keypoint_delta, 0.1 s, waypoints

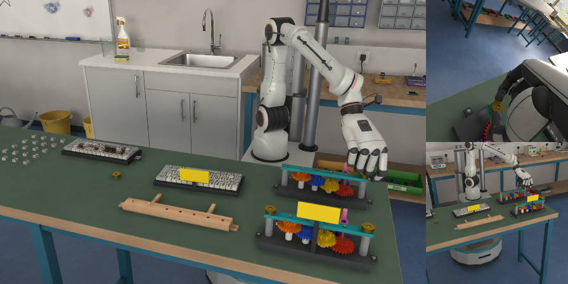R 455 569 987, 0 100 -1, 22 -1 -98, 9, tips 21 45 154, 27 87 157, 9 64 89, -15 61 79, -31 59 72. Base. Camera 1513, 0 41 91, 100 0 0

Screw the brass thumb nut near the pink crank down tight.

R498501502506500491491500509t510517493i501483492m500500500r500500500l501499501 B500500500
